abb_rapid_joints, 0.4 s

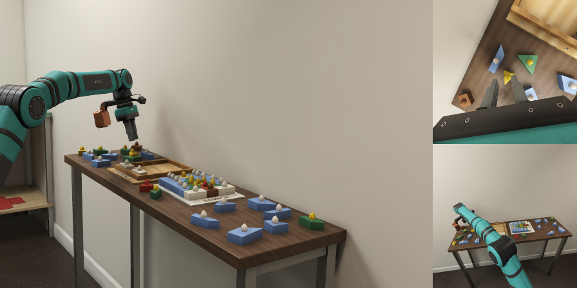R joints -50 33 57 -15 88 -95, 702 667 84, 21 -14 -97, -57 -82 0, 28. Camera 312 -1240 437, 35 92 -19, 93 -36 3
MoveAbsJ [-49.6,33.4,56.7,-14.6,88.2,-95.2], vmax, fine, tool0;
g_MoveTo 28.0;

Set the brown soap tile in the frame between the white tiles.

MoveAbsJ [-53.1,42.2,43.5,-18.9,80.6,-124.4], vmax, fine, tool0;
